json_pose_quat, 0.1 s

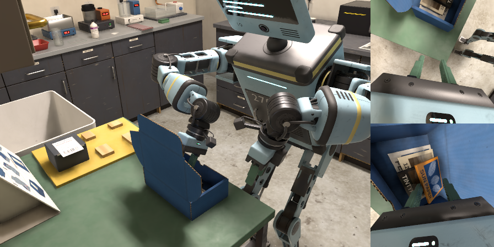R 582 -4 930, 54 -1 -84, 84 0 54, 52. L 529 242 1023, 6 -27 -96, -99 -17 -2, 39. Base. Camera 1094 653 1562, -56 -68 -48, -75 66 -5
{"right": {"position": [0.582, -0.004, 0.930], "rotation": [0.201, 0.679, 0.678, 0.197], "gripper": 0.052}, "left": {"position": [0.529, 0.242, 1.023], "rotation": [0.082, 0.756, -0.639, 0.112], "gripper": 0.039}, "base": [0.000, 0.000, 0.000]}

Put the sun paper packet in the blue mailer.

{"right": {"position": [0.584, -0.004, 0.914], "rotation": [0.134, 0.695, 0.695, 0.129], "gripper": 0.055}, "left": {"position": [0.529, 0.242, 1.022]}}
